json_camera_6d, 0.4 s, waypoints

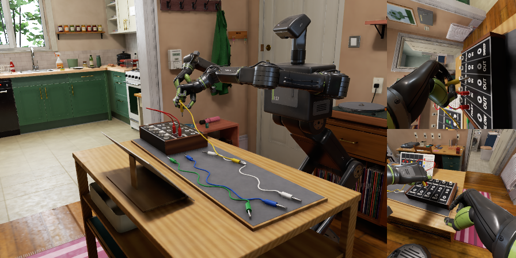R -35 -188 1616, 33 91 -26, -86 17 -48, 13, tips 15 27 125, 15 66 125, 6 44 74, -10 40 66, -22 39 59. L -57 -89 1399, -32 89 -33, 93 22 -30, 2, tips 18 -34 106, 18 -57 108, 6 -45 62, -10 -43 56, -22 -42 50. Base. Camera 450, -3 -96 -27
{"right": {"position": [-0.035, -0.188, 1.616], "rotation": [0.385, -0.384, -0.839, -0.863, 0.172, -0.475], "gripper": 0.013, "thumb": [0.015, 0.027, 0.125], "index": [0.015, 0.066, 0.125], "middle": [0.006, 0.044, 0.074], "ring": [-0.010, 0.040, 0.066], "little": [-0.022, 0.039, 0.059]}, "left": {"position": [-0.057, -0.089, 1.399], "rotation": [0.191, 0.396, 0.898, 0.929, 0.224, -0.296], "gripper": 0.002, "thumb": [0.018, -0.034, 0.106], "index": [0.018, -0.057, 0.108], "middle": [0.006, -0.045, 0.062], "ring": [-0.010, -0.043, 0.056], "little": [-0.022, -0.042, 0.050]}, "base": [0.000, 0.000, 0.000]}

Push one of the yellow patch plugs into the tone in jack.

{"right": {"position": [-0.035, -0.188, 1.616], "rotation": [0.386, -0.384, -0.839, -0.863, 0.172, -0.475], "gripper": 0.013, "thumb": [0.016, 0.027, 0.124], "index": [0.015, 0.066, 0.125], "middle": [0.006, 0.044, 0.073], "ring": [-0.010, 0.040, 0.066], "little": [-0.021, 0.039, 0.059]}, "left": {"position": [-0.106, -0.063, 1.376], "rotation": [0.284, 0.632, 0.721, 0.858, 0.168, -0.485], "gripper": 0.000, "thumb": [0.019, -0.045, 0.100], "index": [0.020, -0.045, 0.101], "middle": [0.006, -0.045, 0.062], "ring": [-0.010, -0.043, 0.056], "little": [-0.021, -0.041, 0.051]}, "base": [0.000, 0.000, 0.000]}
